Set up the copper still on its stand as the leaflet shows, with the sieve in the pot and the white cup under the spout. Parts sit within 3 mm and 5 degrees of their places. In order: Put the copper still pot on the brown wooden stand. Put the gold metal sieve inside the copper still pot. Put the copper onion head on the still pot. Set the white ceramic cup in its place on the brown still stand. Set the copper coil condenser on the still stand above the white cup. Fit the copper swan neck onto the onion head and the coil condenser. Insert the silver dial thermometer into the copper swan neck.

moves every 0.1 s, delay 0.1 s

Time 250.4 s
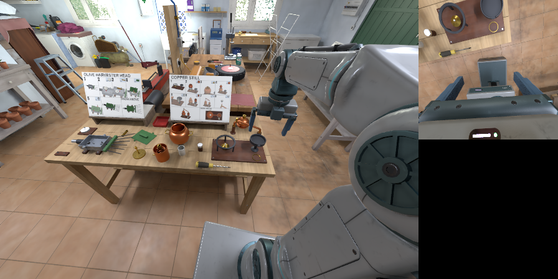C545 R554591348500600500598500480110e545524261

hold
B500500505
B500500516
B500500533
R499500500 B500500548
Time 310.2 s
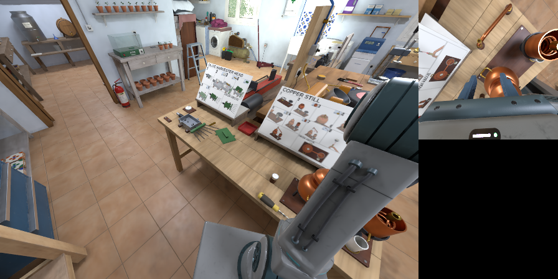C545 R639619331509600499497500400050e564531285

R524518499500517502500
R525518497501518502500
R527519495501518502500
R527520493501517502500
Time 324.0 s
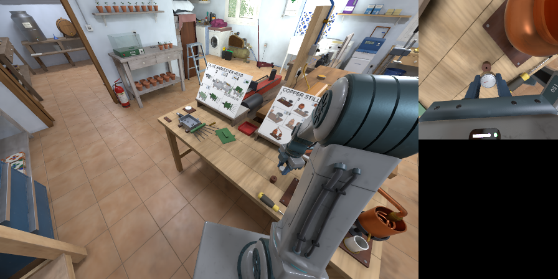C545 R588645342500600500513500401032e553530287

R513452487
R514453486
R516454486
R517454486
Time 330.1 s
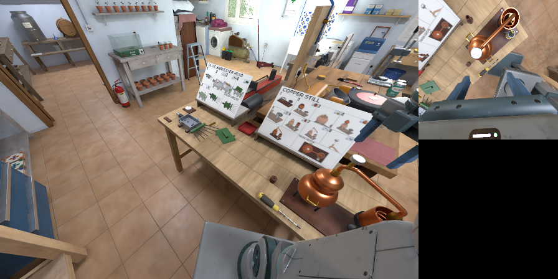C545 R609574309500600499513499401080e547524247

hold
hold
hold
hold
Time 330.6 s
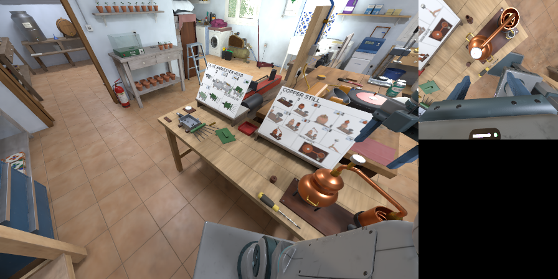C545 R609574309500600499513499401080e547524247

done
